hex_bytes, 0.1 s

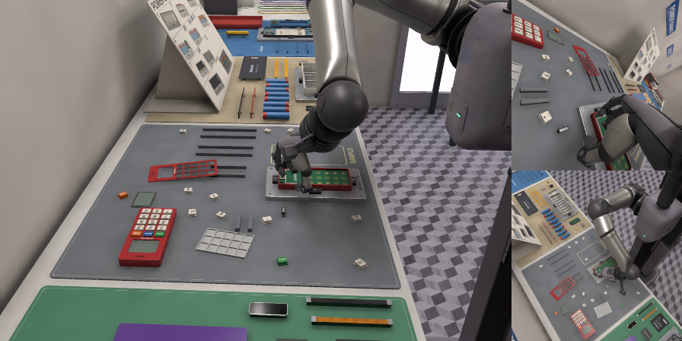R 57 430 695, -1 100 0, -49 -1 87, 24, tips 14 14 91, 14 65 91, 5 37 62, -8 34 55. Base. Camera 473, 0 50 87, 100 1 0

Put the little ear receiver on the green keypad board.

82B7C08138077F8966B15800800800800800800800800800800800800800800800
